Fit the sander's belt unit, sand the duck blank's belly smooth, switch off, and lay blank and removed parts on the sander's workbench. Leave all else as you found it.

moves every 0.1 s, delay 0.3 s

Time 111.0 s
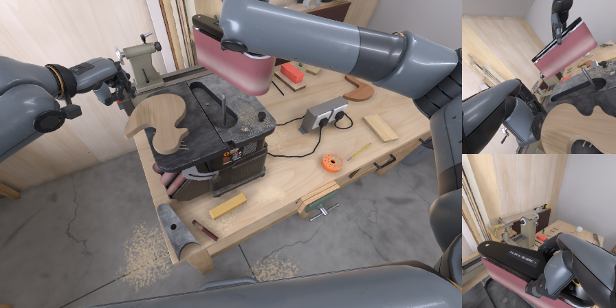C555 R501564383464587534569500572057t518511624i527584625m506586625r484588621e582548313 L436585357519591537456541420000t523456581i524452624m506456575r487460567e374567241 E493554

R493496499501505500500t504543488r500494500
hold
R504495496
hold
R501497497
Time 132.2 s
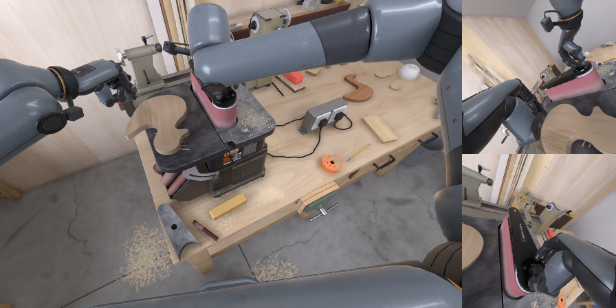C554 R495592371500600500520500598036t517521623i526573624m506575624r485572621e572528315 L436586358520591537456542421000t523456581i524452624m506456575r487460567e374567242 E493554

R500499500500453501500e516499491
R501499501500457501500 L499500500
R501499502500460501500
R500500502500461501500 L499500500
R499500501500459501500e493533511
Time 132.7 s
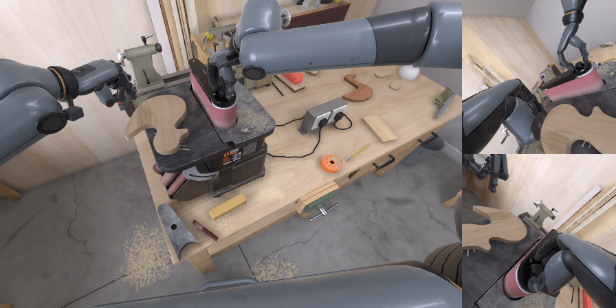C554 R495592370500600500432501574035t517521623i526573624m506573624r485573621e588528308 L436586357520591537456542421000t523456581i524452624m506456575r487460567e374567242 E493554

R500500501500456500500e485543515
R501501501499452500500
R500500501499448500500
R499499500499447500500t500504500i500497500m500496500r501494500
R498500499500446500500
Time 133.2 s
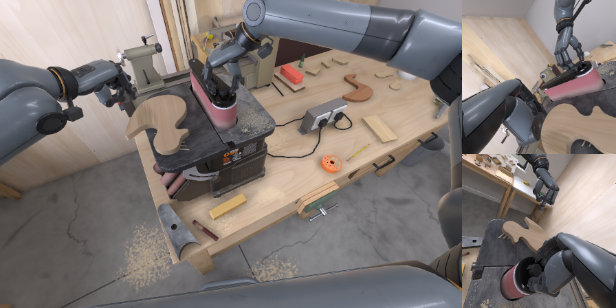C554 R495592371500600501400500504035t517521623i526572624m506572624r485573621e586539311 L436586357519591537456542421000t523456581i524452624m506456575r487460567e374567242 E493554

R498500499500451500500t500504500i500497500m500496500r501494500
R499500499500461499500t500504500i500497500m500496500r501494500
R501500498500475498500i500497500m500496500r501494500
R502500498500489498500t500503500i500497500m500496500r501494500
Rt500503500i500497500m500496500r501494500
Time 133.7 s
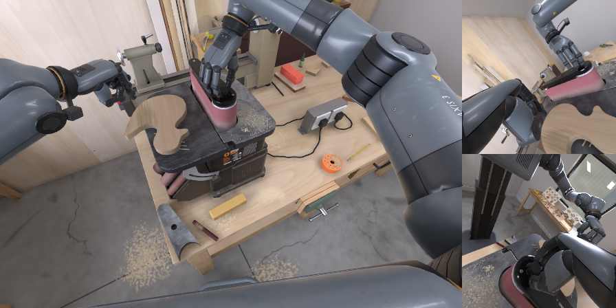C555 R495591371498600500437499422028t517525623i526569624m506568624r486566621e559546319 L436586357519591537456542420000t523456581i524452624m506456575r487460567e374567242 E493554

R502500500t500499500i500497500m500496500r501494500 L502499500
Ri500497500m500496500r501494499
Ri500501500m500496500r501494499
R500500500500506500500m500495500r500495500e509496501
R501500500500518500500i500502500m500495500
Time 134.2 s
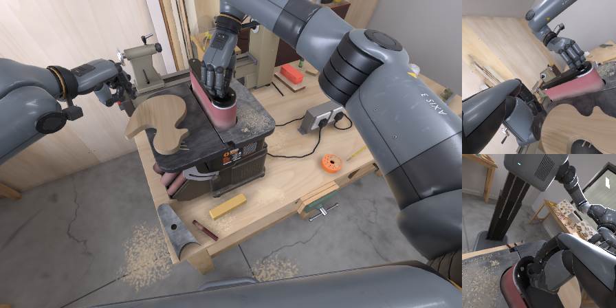C555 R495591371499600500450500413021t517527623i525566624m506562624r487557622e548545319 L436586357519591537456542421000t523456581i524452624m506456575r487460567e374567242 E493554

R502500500499532500500t501515496i499492498m500497498r500505500 L501500500
R503500500499545500500t503529490i499484495m500494496
R503499499500552500500t505539483i498478492m500491495
R501499498500554501500m500490495e559492484
R500499497500551501500i498477491m500489495r500499500
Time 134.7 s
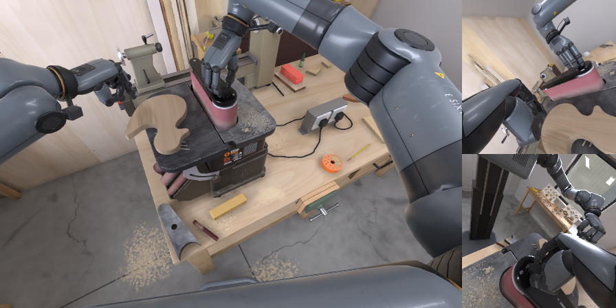C555 R495592371501600500424500435016t516529623i525565624m506558624r487554621e559545319 L436586357520591537456542421000t523456581i524452624m506456575r487460567e375567242 E493554

R498498496500547501500i498476491m500488495e535477483
R497499497500545501500t508534484e525476485
R497499497500543501500
R497499497500541501500
R496499497500542501500e501484496
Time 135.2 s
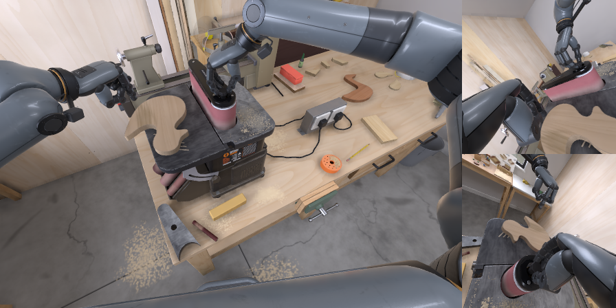C555 R496592371501600500403501523012t514532622i525564624m506557624r487556621e585540311 L436587357520591537456542421000t523456581i524452624m506456575r487460567e374567242 E493554

R496499497500543500500t509535483m500489495e494488501
R495499498500545500500e486496507
R494500498500549500500e477499512
R494499498500552500500e468499515
R493499500500553500500t510536483m500490495e459499517
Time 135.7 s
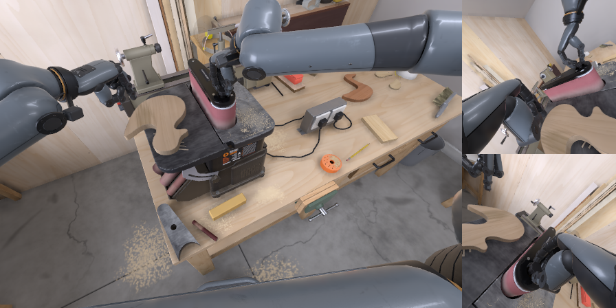C555 R496592371500600499449501586013t514532622i525564624m506557624r487556621e589532308 L436586357519591537456542421000t523456581i524452624m506456575r487460567e374567242 E493554

R493500501500554499500e454500516
R493499501500554499500e450502514
R493499502500552499500e450505511
R493500503500544499500e456505507
R494500503501533500500e465495502
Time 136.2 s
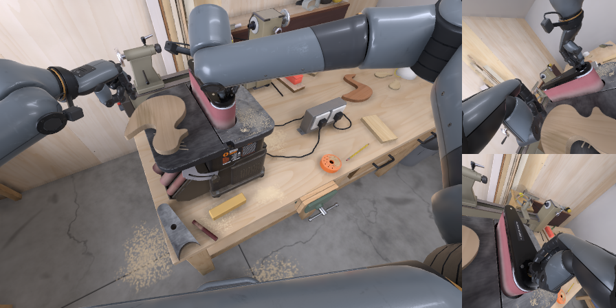C554 R495592371499600499542501591013t514531623i525564624m506557624r487556621e572531316 L436586358519591537456542421000t523456581i524452624m506456575r487460567e373567243 E493554

R494499503501518500500t507536482i498478491m500490495e480492499
hold
hold
hold
Rt508526490i499482494m500491496
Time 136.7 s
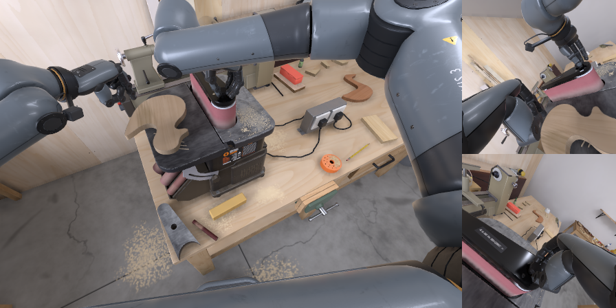C554 R495592371500600500586500551012t513532622i525565624m506558624r487556621e554531319 L436586358519591537456542421000t523456581i524452624m506456575r487460567e374567243 E493554

Rt503509498i500494499m500497499
R496499503t500499500i500501500m500501500r500501500e496493499
R496499503500500501500t500499500i500501500r500502500
Rt500499500i500502500m500501500r500503500
Rt501498500i500502500m500502500r500503500
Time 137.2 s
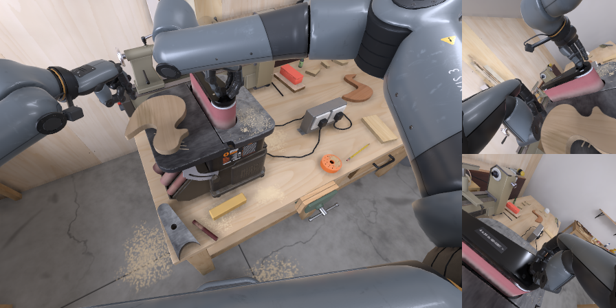C554 R495592371500600500586500551014t512532622i525565625m506560625r487556621e554531319 L436586358519591537456542421000t523456581i524452624m506456575r487460567e374567243 E493554

Rt502494500i500505500m500506499r499507500
R498500502t504490501i501510500m500512499r499510500 L500500501
Rt504491501i501507500m500512499r499510500
Rt504495501i500502500m500508500r499509500
Rt502499500i500497500m500501500
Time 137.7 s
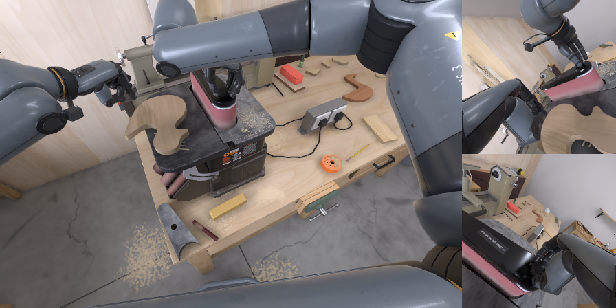C554 R495592371500600500586500550025t512527622i526570625m506566625r486562621e554529318 L436586357519591537456542421000t523456581i524452624m506456575r487460567e374567242 E493554

Rm500498500
Rm500497500 L501500500
hold
hold
hold
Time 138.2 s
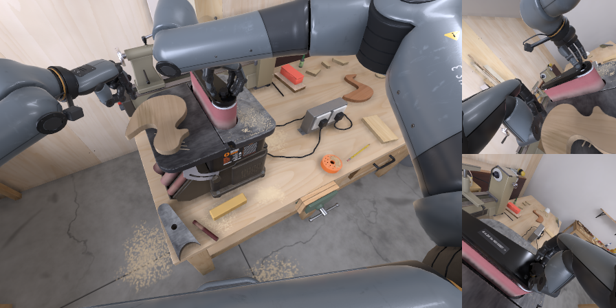C554 R495592371499600500586500551036t516521623i526573625m506574624r485573621e554529318 L436586358520591537456542421000t523456581i524452624m506456575r487460567e374567242 E493554

R500500499500498500500
R500500499500488500500e508492498
R500500500500475500500 L500500499
R501499500500462500500
R502500499500452500500 L500499499
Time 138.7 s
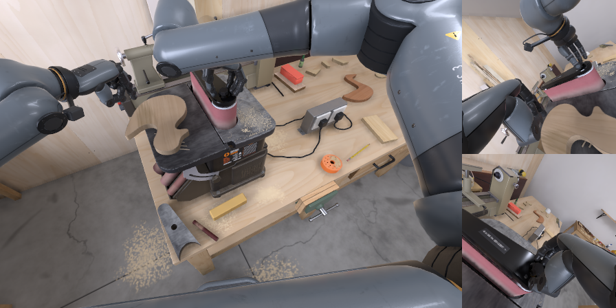C555 R495592371499600500584501553035t516521623i526572625m506573624r485573621e554529318 L436586358520591537456542421000t523456581i524452624m506456575r487460567e374568242 E493554

R502500499500447501500
R502500500500446501500
R501499500501446501500e542502485
R500500500501446501500
R500500500500450501500
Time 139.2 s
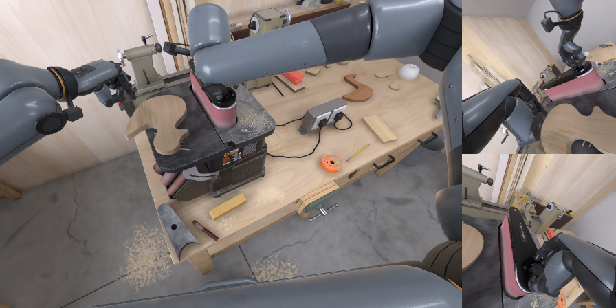C554 R495592371500600499520501598035t516521623i526572625m506573624r485573621e572526314 L436586357520591537456542421000t523456581i524452624m506456575r487460567e374567242 E493554

R501499500500454501500
R501499501500457501500
R501499502500460501500
R501499502500461501500
R499500501499459500500e492531511
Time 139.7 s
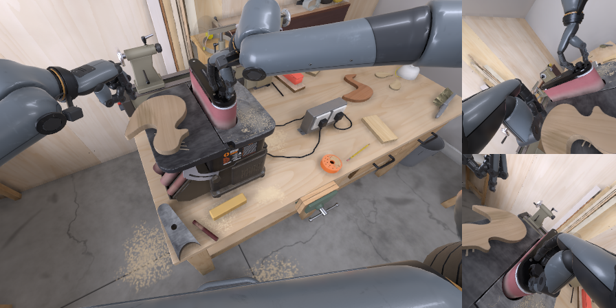C554 R495592370501600500433501574035t516521623i526572625m506573624r485573621e588528308 L436586357520591537456542421000t523456581i524452624m506456575r487460567e374567242 E493554

R499499500499455500500e485544515
R501501500499452501500
R501500501500449501500
R500500500500447500500t501504500i499494499m500495500r500495500 L500501500
R498500500500446499500 L500500500
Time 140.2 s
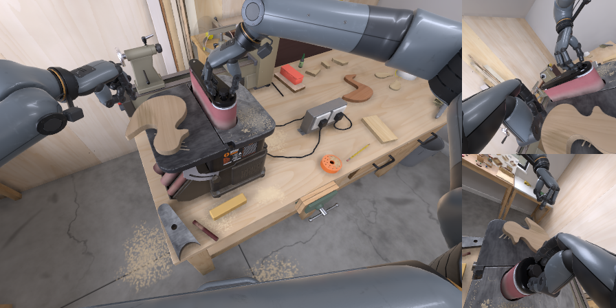C554 R495592371500600500400500504035t516521623i526572625m506573624r485573621e585540311 L436587357519591537456542421000t523456581i524452624m506456575r487460567e374568242 E493554

R497500499499451499500i499494500 L499499500
R498500499499461499500t500503500i500496500m500495500r500495500
R500500499500475499500t500503500i500496500m500495500r500495500 L499500499
R502500499500488499500t500503500i500499500
R503500499500497499500t500504500i500501500m500495500r500495500 L503499499
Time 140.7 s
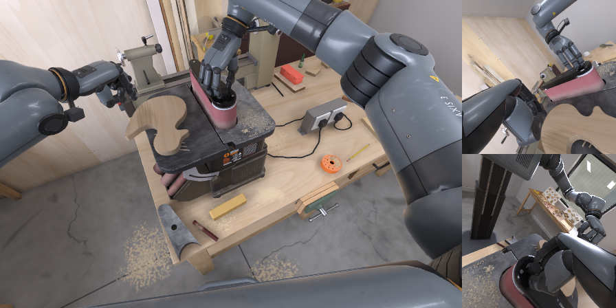C555 R495592371499600500437499422026t517524623i525567625m506568624r486568621e558547319 L436587357519591537456542420000t523456581i524452624m506456575r487460567e375568242 E493554

R503500500i500501500m500495500r500495500
Rt500499500m500495500
Rt501500500i500499500m500499500r500497500
R500500500500507499500t502515496i499491498m500496498e510497501 Le499500500
R501500500500518499500t503530489i499483494m500492496
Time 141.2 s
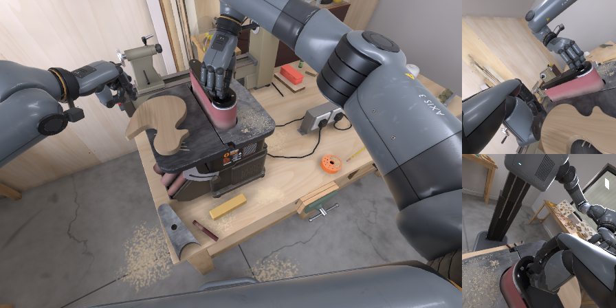C555 R495592371499600500451499413020t516528623i525567625m506561625r486560621e548546319 L436587357519591537456542421000t523456581i524452624m506456575r487460567e374568242 E493554

R502500500500532500500t505539482i498478491m500489494
R501499499500544501500t505533485i498480492m500492496 L501499500
R500499498500552501500t505531487e564496488
R500499498500554500500i498479492
R499499497500551500500t507534484i498477491m500491496
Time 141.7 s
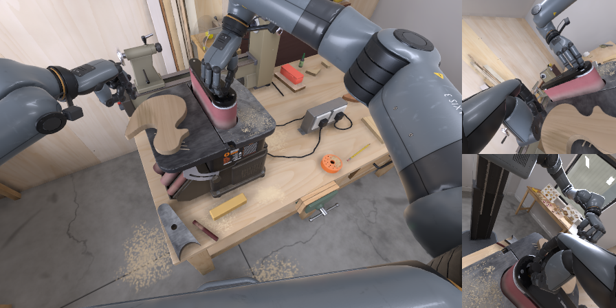C555 R495592371501600500424501435014t515532622i525565624m506558623r486558621e559545319 L436586357520591537456542421000t523456581i524452624m506456575r487460567e374567242 E493554

R498499497500547501500e535479483
R498499498500544501500t508537483i498475491m500488496r500497500
R498499498500542501500
R497499498500541500500e507479492 L499500499
R496500498500542500500
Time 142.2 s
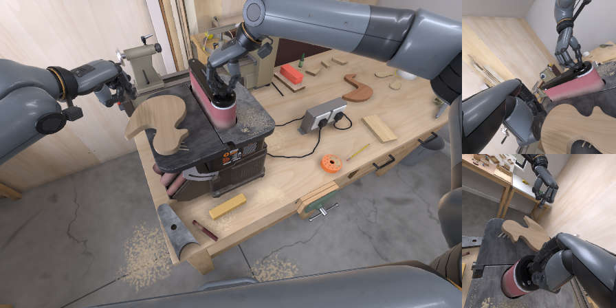C555 R496592371501600500403501523014t514532622i525565624m506558624r486558621e586539311 L436586357520591537456542421000t523456581i524452624m506456575r487460567e374567242 E493554

R496500498500544500500e494490501
R495500498500545500500t510538482i498475490e487494506
R495500499500548499500
R494500499500551499500
R493500500500553499500
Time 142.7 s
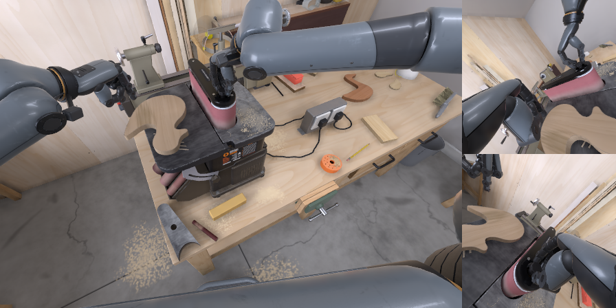C555 R496592371499600499449501586013t514531623i525564625m506558624r487555621e589530308 L436586357519591537456542421000t523456581i524452624m506456575r487460567e373567242 E493554

R493500501500554499500e453498516
R493500501500554499500e449499514
R494500502500552498500e449504511
R494500503500544498500e456507507
R495500502500533499500e467502503
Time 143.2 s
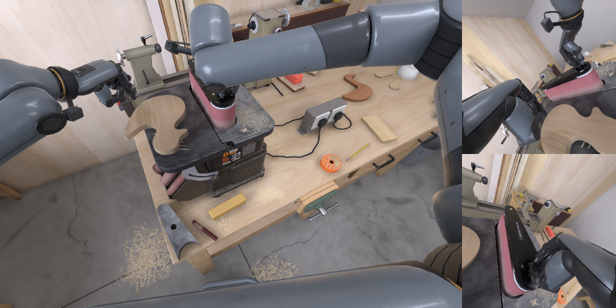C554 R495592371498600500542501591013t514531623i525564625m506558624r487555621e572530315 L436586357519591537456542421000t523456581i524452624m506456575r487460567e373567243 E493554

R496500502500518500500t515537482m500487494e479498501
R496500502
R496500502500501500500
hold
Rt515537482i498475489 L499501502
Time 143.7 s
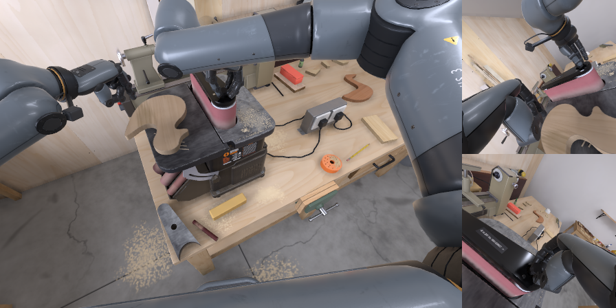C554 R495592371500600501586500551014t512532622i525564625m506559625r487555621e555531318 L436586357519591537456542421000t523456581i524452624m506456575r487460567e374567243 E493554

hold
Rt509522493i499486495m500492497
Rt500502500i500498500m500499500e497495499
Rt499499500i500501500m500501500r500501500 L497501501
Rt499499500i500501500m500502500r500502500
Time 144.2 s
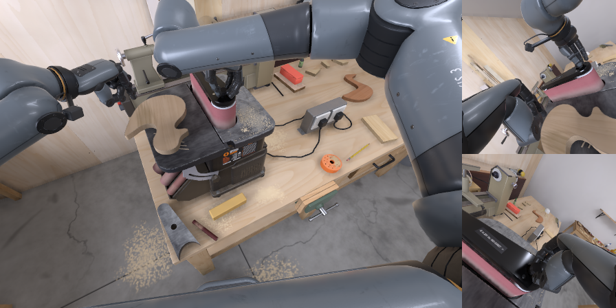C554 R495592371500600501586500551014t513531623i525564625m506559625r487555621e554531318 L436586358519591537456542421000t523456581i524452624m506456575r487460567e374567243 E493554

R496500502t500499500i500502500m500502500r500503500
Rt500498500i500502500m500502500r500504500
Rt502493500i501506500m500510500r499510500
Rt504491500i501509499m500513499r499514500
Rt504493500i501507499m500513499r499510500 L500501502
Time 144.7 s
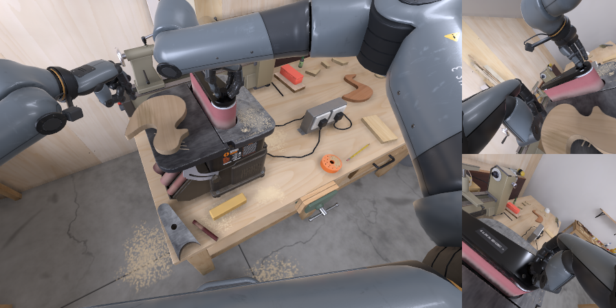C554 R495592371500600500586500550019t511529623i525568625m506562625r486558621e554529318 L436586357519591537456542421000t523456581i524452624m506456575r487460567e374567243 E493554

Ri500501499m500506499r499507500
R501499500t502499500i500497500m500499500
hold
hold
hold
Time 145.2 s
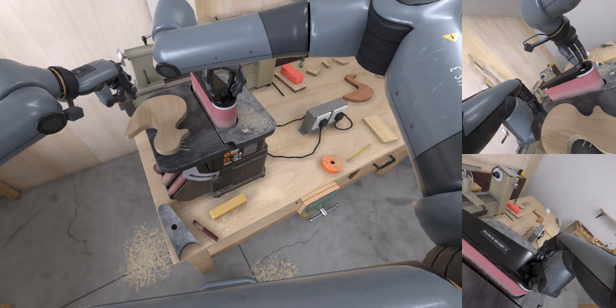C555 R495592371500600500586500551038t516521623i526575624m506576624r485571621e554529317 L436586358520591537456542421000t523456581i524452624m506456575r487460567e374567242 E493554

hold
L500500500
R500500500500495500500e502492498
R500499499500483500500e511489497
R501499499500470500500
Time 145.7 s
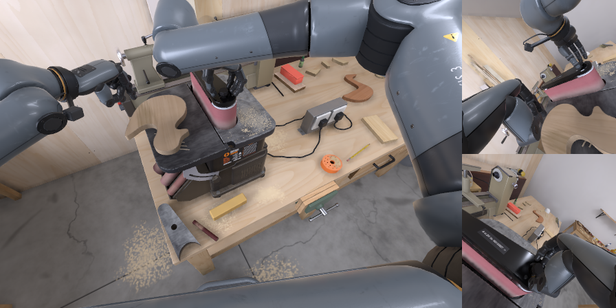C555 R495592371500600500586500551036t517520623i526572625m506573624r485573621e554529318 L436586358520591537456542421000t523456581i524452624m506456575r487460567e374567242 E493554

R502500499500458500500
R502500500500450501500 L500500499
R501500500500447501500 L500500500
R501500500500446501500
R501500500500446501500e541503485
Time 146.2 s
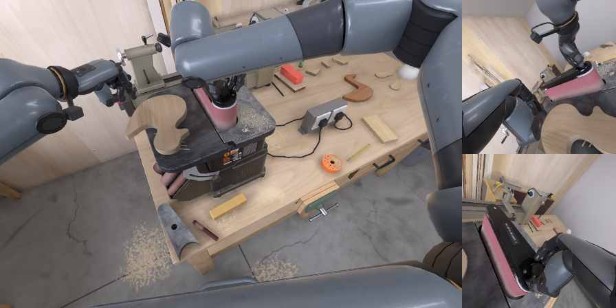C554 R495592371500600500550500587036t517520623i526572625m506573624r485573621e564526316 L436586358520591537456542421000t523456581i524452624m506456575r487460567e374567242 E493554

R501500500501448501500
R501500500501452501500
R501500500500455501500t500502500i500497500m500498500r500497500
R500498501500458501500t500504500i500495500m500495500r500495500
R500499502500461501500 L500500500
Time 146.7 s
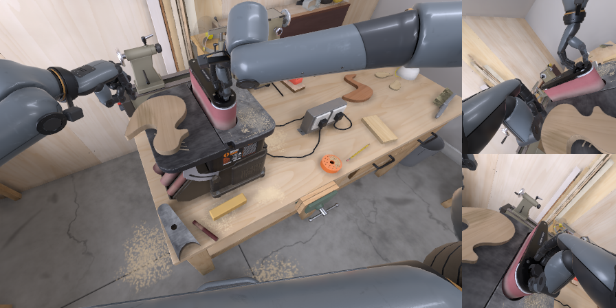C554 R495593370500600500455500589036t517520623i526572625m506573624r485573621e585528309 L436586357520591537456542421000t523456581i524452624m506456575r487460567e374567242 E493554

R500500502500463501500t500503500i500495500m500495500r500495500
R500499501500466501500t500503500i500495500m500495500r500495500e493523509
R500499500500472500500i500495500r500495500
R500500500499485500500t500498500i500495500m500495500r500495500
Ri500495500m500495500r500495500
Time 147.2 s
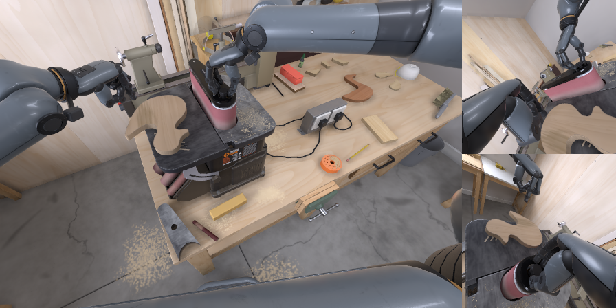C554 R495592371500600500406500535026t517524623i525566625m506567624r486567621e588531309 L436586357520591537456542421000t523456581i524452624m506456575r487460567e374567242 E493554

R500500499i500499500r500495500
Rm500495500r500495500
Rm500498500r500495500
R502500500500503500500t501512498i499492498m500497499
R502500500500514500500t502527492i499484494m500494496
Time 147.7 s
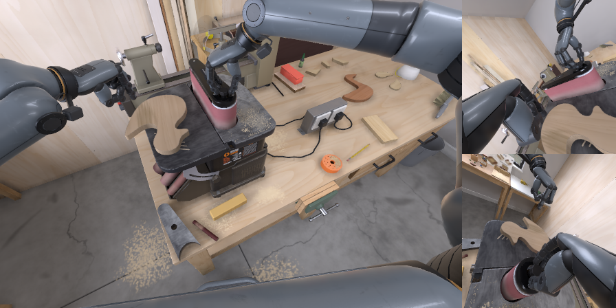C554 R495592371500600499401500517022t517523623i525562625m506561625r486559621e586536311 L436586357520591537456542421000t523456581i524452624m506456575r487460567e374567242 E493554

R501500500500526499500t504538485i498477490m500489494
R501500500500535499500i498477490
R501500500501539500500t507533487i498478491m500488495r500498500e505481493 L501500500
R501500501501541500500t510527491i498481493m500488496e500483496
R502500501500543500500t513531488i498481492m500486494
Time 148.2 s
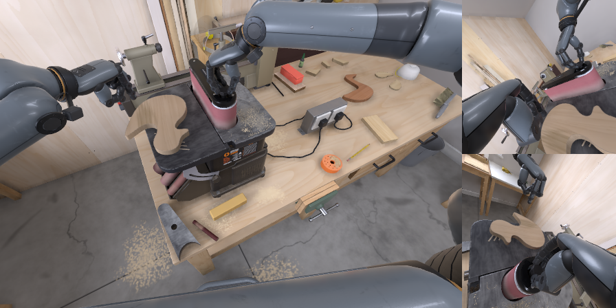C554 R495592371500600499409501542016t513528622i525560624m506560624r487555621e588533309 L436586358520591537456542421000t523456581i524452624m506456575r487460567e374567242 E493554

R502500501500546500500t515535486i498479491m500485494
R502501500500549500500t515537484i498478490m500485493e479498510
R501501499500552500500
R500501499499554500500t514537484i498477489e460497515
R500501499499555499500
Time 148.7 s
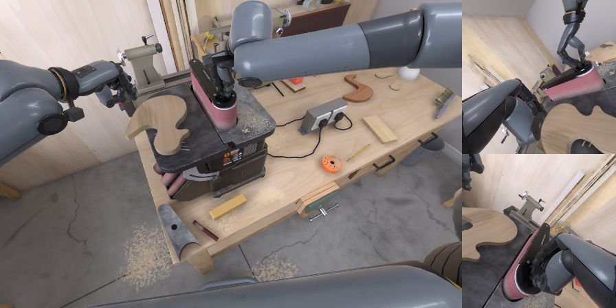C555 R495592371500600500467500594015t511528622i525559625m506560625r487553621e587528308 L436587357520591537456542421000t523456581i524452624m506456575r487460567e374567242 E493554

R499501498499555499500
R498501498499552499500e451505510
R497501498499543499500t514537483
R497501498499531500500 L499499499
R497501498499516500500
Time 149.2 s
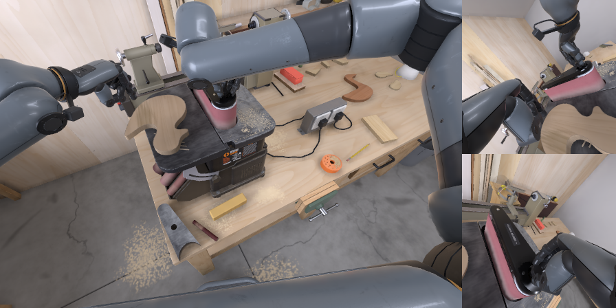C555 R495592371499600501561500579015t512528623i525559625m506560625r487553621e566527316 L436586357519591537456542421000t523456581i524452624m506456575r487460567e374567242 E493554

R497501498499506500500
hold
Rt512536483i498474488
hold
Rt507519494i499486495m500493497 L494505498500498498500
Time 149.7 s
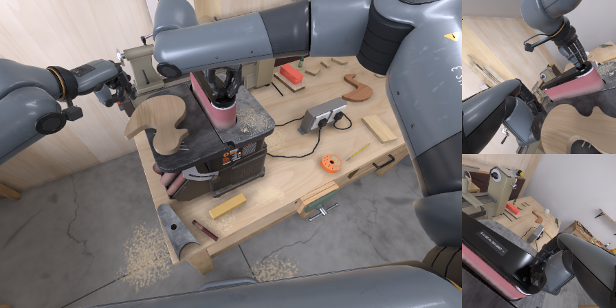C554 R495592371500600501586499550015t515529623i525560625m506560625r487553621e554529318 L436586357519591537456542421000t523456581i524452624m506456575r487460567e374567242 E493554

R496500499t499500500i500499500m500499500 L484512493500494495500
Rt500499500i500501500m500501500r500501500 L472520486500489491500
Rt500499500i500501500m500502500r500502500 L462527481500485488500e505521457
R496493499t501499499i500502499m500502499r500503500 L458531479500483487500
R495480499t500498499i500502499m500502499r500504500e496483496 L457534479500482486500
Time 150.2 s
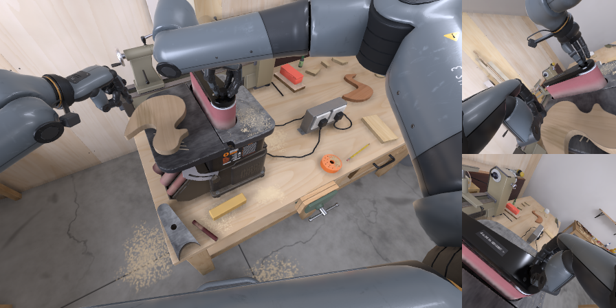C555 R495592371500600501586499550018t515527623i525562625m506561625r487553621e553529318 L431589355522590538463544418000t523456581i524452624m506456575r487460567e373568238 E493554

R493474499498491502500t501495500i501506499m500505499r499509500e500474493 L460537482499481485500
R491480498497477503500t501491501i501512500m500511500r498517500e513481494 L464541486498481484500
R489490498496466504500t501487501i501515500m500515500r498520500e522491496 L471543492496482483500
R486497500495461506500t501484501i502516500m500517500r498522500 L479543499495483480500
R485501501495459506500t501482501i502517500m500517500r499516501 L484545505494484478500
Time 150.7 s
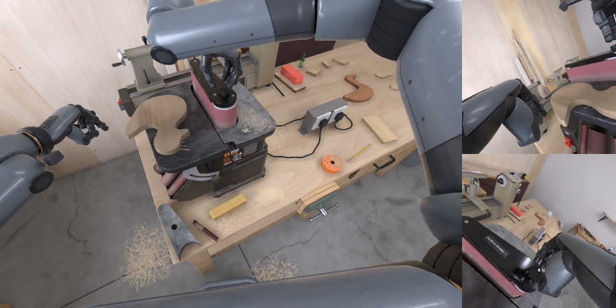C554 R493584371499600499581501558027t515524622i525567625m506567625r486560621e554523316 L411607346531583546503547412000t523456581i524452624m506456575r487460567e381582215 E493554

R483502501495459506500t501482500i502517500m500518500r498518500 L486547509493485478500
R481502501495459506500t500488500i501512500r499514500e518507499 L487549510493485479500
R481503500496459506500e514509500 L488549509494484479500
R482504498496459506500e511512501 L489548509494484478500
R482506497495458506500i500501500e505516503 L490547510494484478500
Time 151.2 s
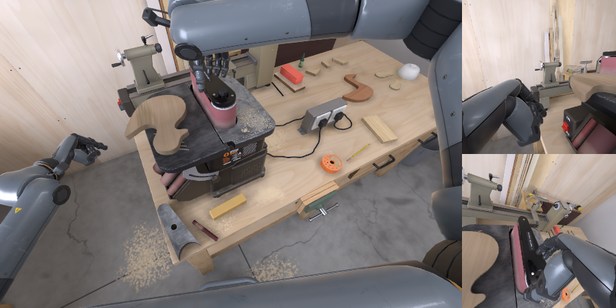C555 R484583370494599487521514597077t517500624i528593625m506593625r484590622e565523315 L400630347548573549545528415000t523456581i524452624m506456575r487460567e394601212 E493554

R481507497496458506500r500501500e499519505 L494546514493484479500
R479510496499459506500e493518506 L498544518493485479500
R476514494502459506500 L505543523493488481500
R474517491505459506500 L513542529493491484500
R473521488506460505500 L519539534493493486500
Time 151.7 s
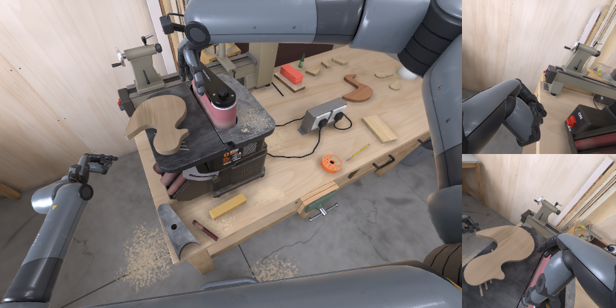C554 R475586369499597477446519582085t517496624i528597625m506597625r483597621e569530316 L395656354560557557572493431000t523456581i524452624m506456575r487460567e408613222 E493554

R474523487507460505500 L523535536493494486500
R475525486507459506500 L523530533493495488500
R475525486508459506500e472526501 L519523527494496491500
R477523486507464505500e469519500 L512515517496497495500
R481518488506471504500 L504506507
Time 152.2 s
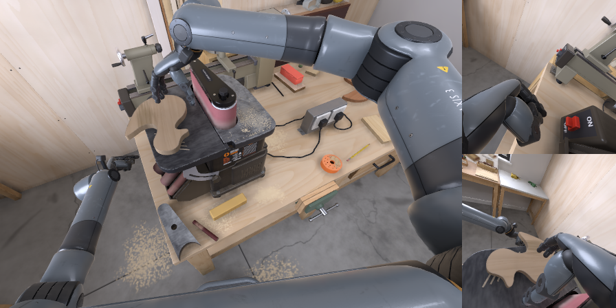C555 R461596363504599489403506522085t517496624i528597625m506597625r483597621e560543319 L404676371567544560574462445000t523456581i524452624m506456575r487460567e418617246 E493554

R488511492504481503500
R495504496502492501500 L499499499500500500500
hold
R502500501500500500500
hold
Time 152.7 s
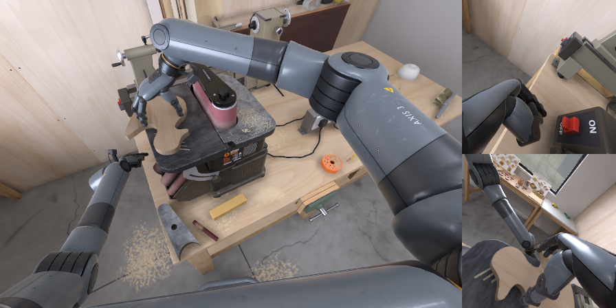C554 R451606358500600500405500470085t517496624i528597625m506597625r483597621e547553319 L409682377568542560573455449000t523456581i524452624m506456575r487460567e423614258 E493554

R500500500
hold
Rt500498500i500503500m500502500r501493500
Rt500495499i501506499m500505500r503466492
Rt500493499i501507499m500508500r504447469
